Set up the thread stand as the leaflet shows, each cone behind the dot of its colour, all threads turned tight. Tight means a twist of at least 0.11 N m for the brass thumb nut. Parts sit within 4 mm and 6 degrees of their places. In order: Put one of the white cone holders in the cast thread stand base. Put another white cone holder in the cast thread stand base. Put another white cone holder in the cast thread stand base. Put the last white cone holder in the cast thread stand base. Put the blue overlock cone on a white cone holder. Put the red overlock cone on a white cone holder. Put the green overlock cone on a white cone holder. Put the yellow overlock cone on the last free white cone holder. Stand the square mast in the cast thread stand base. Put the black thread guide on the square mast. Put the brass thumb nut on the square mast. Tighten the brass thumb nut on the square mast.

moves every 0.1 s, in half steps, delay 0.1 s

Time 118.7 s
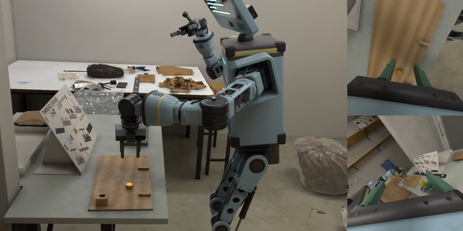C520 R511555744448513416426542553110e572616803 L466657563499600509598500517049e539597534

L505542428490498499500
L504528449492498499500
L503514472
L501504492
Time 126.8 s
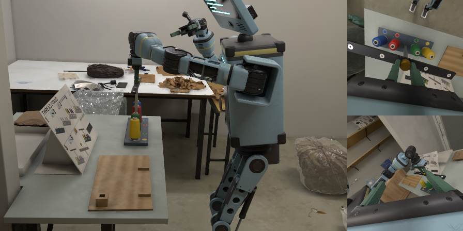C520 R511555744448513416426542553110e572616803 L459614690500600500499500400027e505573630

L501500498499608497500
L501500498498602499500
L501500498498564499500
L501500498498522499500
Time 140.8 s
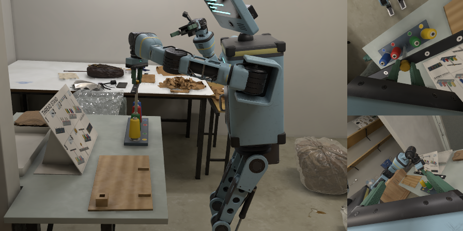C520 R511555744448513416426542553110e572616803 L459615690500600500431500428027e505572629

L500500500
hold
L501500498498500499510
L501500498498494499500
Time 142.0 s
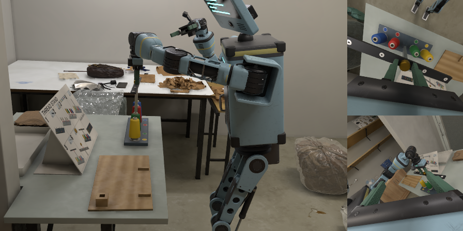C520 R511555744448513416426542553110e572616803 L459615690500600499529499404037e505573630

L500498500500392500500
L500500500500392500500
L500500500499394502500
L500500500499394502500
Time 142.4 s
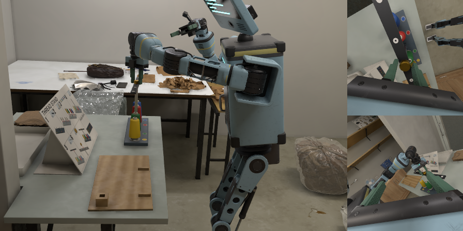C520 R511555744448513416426542553110e572616803 L459615690500600499590500456037e505573630

L500500500499392502500
L500500500501392503500
L500500500501392503500
L500500500500392500500
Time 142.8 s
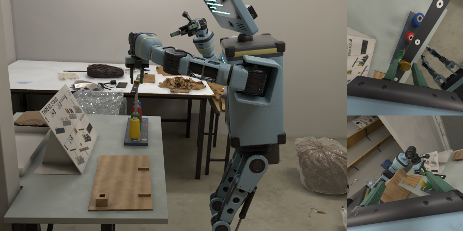C520 R511555744448513416426542553110e572616803 L459615690500600500594501535037e505573630

L500500500500392500500
L500500500499392502500
L500500500499392502500
L500500500502394501500
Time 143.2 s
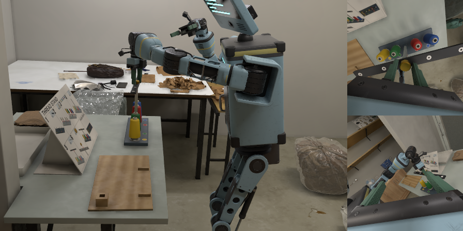C520 R511555744448513416426542553110e572616803 L459615690500600499539501592037e505573630

L500500500502394501500
L500500500499392502500
L500500500499392502500
L500500500500392500500
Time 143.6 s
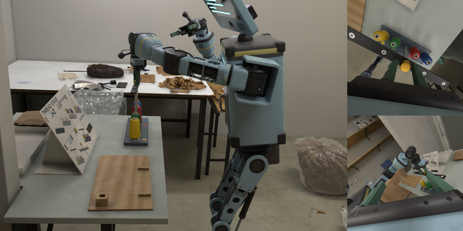C520 R511555744448513416426542553110e572616803 L459615690500600500460500592037e505573630

L500500500500392500500
L500500500500392500500
L500500500499392502500e500508500
L500500500499392502500
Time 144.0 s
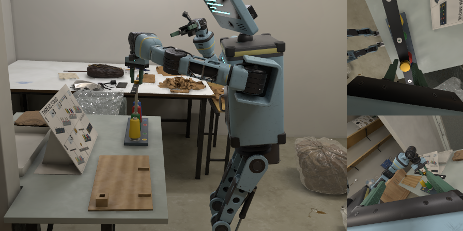C520 R511555744448513416426542553110e572616803 L459614690500600500406500534037e505573630

L502502501500400500500
L500500500500438500500
hold
hold
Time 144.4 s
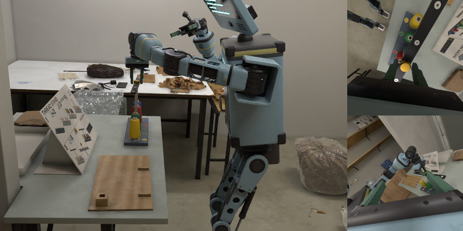C520 R511555744448513416426542553110e572616803 L459615690500600499403500476037e505574630

L500500500500500500500
hold
L500500500500502500464
L500500500500508500500
L500500500500518500500
L500500500500552500500
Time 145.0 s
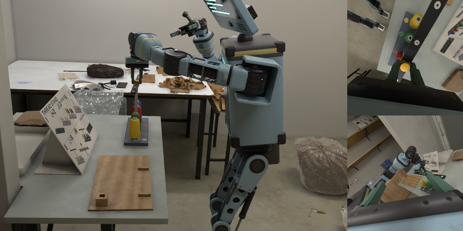C520 R511555744448513416426542553110e572616803 L459615690500600499402500479027e505574630

L500500500500584500500
L500500500501600498500
L500500500501602498500
L502500501501602498500
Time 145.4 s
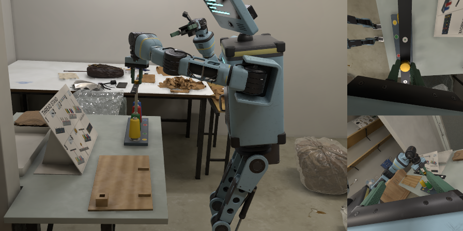C520 R511555744448513416426542553110e572616803 L459615690499600499405500532027e505574630

L502500501499602497500
L502500501499602497500
L503500499499602497500
L501500498499602497500
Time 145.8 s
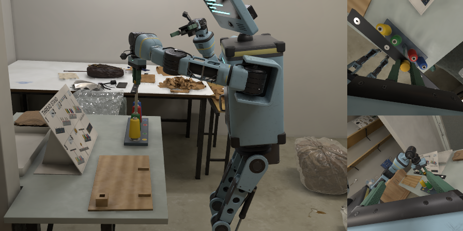C520 R511555744448513416426542553110e572616803 L459615690499600500455500589027e505574630

L501500498499602497500
L501500498499602497500
L501500498498602499500
L501500498498602499500
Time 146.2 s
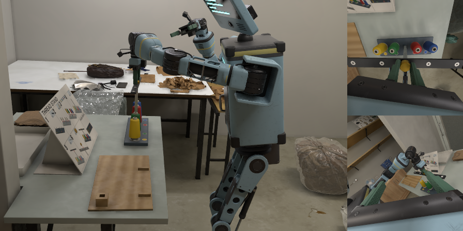C520 R511555744448513416426542553110e572616803 L459615690500600500530500595027e505573629

L501500498498602499500
L501500498498602499500
L501500498498604499500
L500500500498604499500
